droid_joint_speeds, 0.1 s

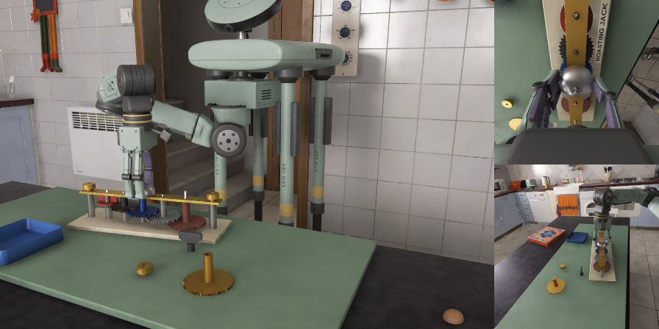R joints 54 108 -71 114 -65 99 -46, 628 55 111, 0 0 -100, -93 -36 0, 57. Torso joints 495. Base. Camera 1258 811 395, -79 -57 -24, -58 81 0

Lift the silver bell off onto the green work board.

[-0.03, 0.14, 0.18, -0.20, 0.18, 0.17, -0.06, 0.60, 0.000, 0.000, 0.000, 0.00]
